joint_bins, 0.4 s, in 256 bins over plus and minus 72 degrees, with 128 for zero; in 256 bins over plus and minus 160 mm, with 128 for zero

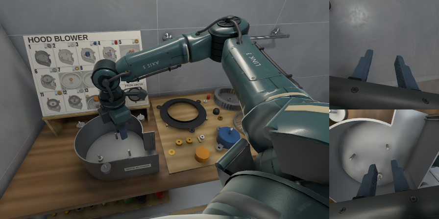R joints 106 39 -111 107 -81 76 -24, 441 -154 938, 1 1 -100, -100 4 -1, 26. L joints -11 30 -89 29 -66 16 -151, -144 375 396, -42 -10 -90, -75 59 29, 41. Torso joints 376. Base. Head -40 40. Camera 95 -54 1314, 59 -49 -64, -64 -77 0

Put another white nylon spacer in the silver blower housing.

138 160 120 147 125 133 121 68 129 130 125 131 126 127 132 95 126 128 128 128 128 128
